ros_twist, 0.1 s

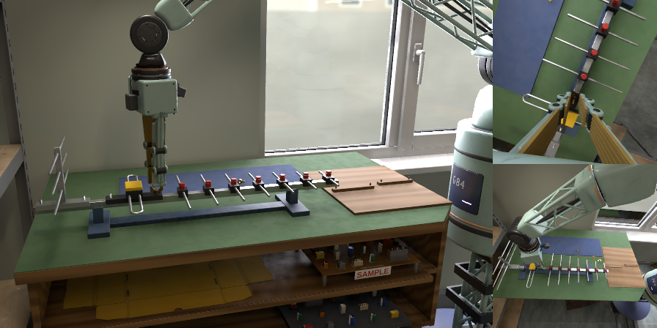R 984 -59 921, 0 0 -100, -27 96 0, 22. Base. Camera 1041 1078 1293, -23 -93 -29, -97 24 0

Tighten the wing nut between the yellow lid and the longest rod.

twist: {linear: {x: 0.001, y: 0.001, z: 0.004}, angular: {x: 0.00, y: -0.01, z: 1.58}}
gripper: {position: 0.022}
cmd_vel: {linear: {x: 0.000, y: 0.000}, angular: {z: 0.00}}
